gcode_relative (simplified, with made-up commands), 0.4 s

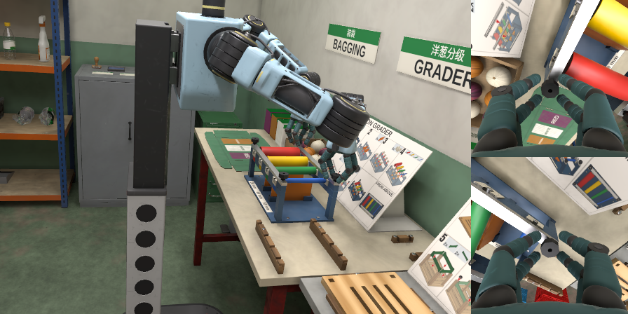R 454 -88 152, 0 0 -100, 62 -78 0, 25, tips 19 -19 131, 19 22 131, -19 19 131, -19 -23 131. L 448 233 154, -1 0 -100, -92 -40 1, 25, tips 19 21 131, 19 -21 131, -19 -20 131, -19 20 131. Base. Camera -127 -1169 620, 22 91 -35, 98 -20 10

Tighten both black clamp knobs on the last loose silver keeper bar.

T1 G91 G1 X0.1 Y0.2 Z13.9 A0.0 B0.0 C0.0 S23.5
T2 G91 G1 X0.1 Y-0.6 Z10.3 A0.1 B-0.1 C-0.8 S24.8
